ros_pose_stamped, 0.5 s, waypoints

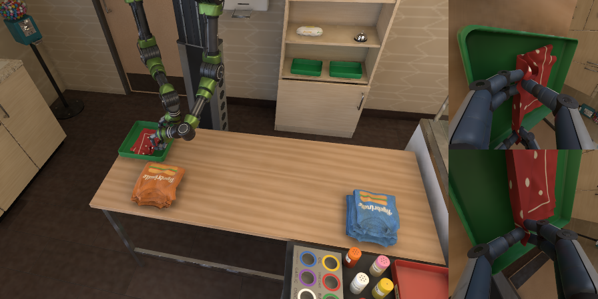R 343 4 54, 16 -61 -78, 21 -75 63, 0, tips 0 -6 141, 12 8 144, -12 9 144. L 472 40 55, 17 -61 -78, 21 -75 63, 0, tips 0 6 141, 12 -8 144, -12 -8 144. Base. Camera 1249 950 1190, -58 -36 -73, -47 88 -6
right_pose: {position: {x: 0.3430, y: 0.0037, z: 0.0542}, orientation: {x: 0.934, y: 0.126, z: 0.043, w: 0.332}}
right_gripper: {position: 0.0000}
right_thumb: {thumb_x: 0.0000, thumb_y: -0.0060, thumb_z: 0.1407}
right_index: {index_x: 0.0115, index_y: 0.0083, index_z: 0.1445}
right_middle: {middle_x: -0.0115, middle_y: 0.0086, middle_z: 0.1443}
left_pose: {position: {x: 0.4725, y: 0.0398, z: 0.0548}, orientation: {x: 0.934, y: 0.128, z: 0.045, w: 0.331}}
left_gripper: {position: 0.0000}
left_thumb: {thumb_x: 0.0000, thumb_y: 0.0056, thumb_z: 0.1409}
left_index: {index_x: 0.0115, index_y: -0.0079, index_z: 0.1444}
left_middle: {middle_x: -0.0115, middle_y: -0.0082, middle_z: 0.1440}
base: {forward: 0.0000, left: 0.0000, turn_left: 0.000}

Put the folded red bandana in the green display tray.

right_pose: {position: {x: 0.3448, y: -0.0019, z: 0.0578}, orientation: {x: 0.934, y: 0.127, z: 0.043, w: 0.332}}
right_gripper: {position: 0.0011}
right_thumb: {thumb_x: 0.0000, thumb_y: -0.0133, thumb_z: 0.1441}
right_index: {index_x: 0.0115, index_y: 0.0126, index_z: 0.1457}
right_middle: {middle_x: -0.0115, middle_y: 0.0126, middle_z: 0.1458}
left_pose: {position: {x: 0.4743, y: 0.0344, z: 0.0576}, orientation: {x: 0.934, y: 0.129, z: 0.045, w: 0.331}}
left_gripper: {position: 0.0017}
left_thumb: {thumb_x: 0.0000, thumb_y: 0.0129, thumb_z: 0.1442}
left_index: {index_x: 0.0115, index_y: -0.0129, index_z: 0.1455}
left_middle: {middle_x: -0.0115, middle_y: -0.0135, middle_z: 0.1454}
base: {forward: 0.0000, left: -0.0001, turn_left: 0.000}
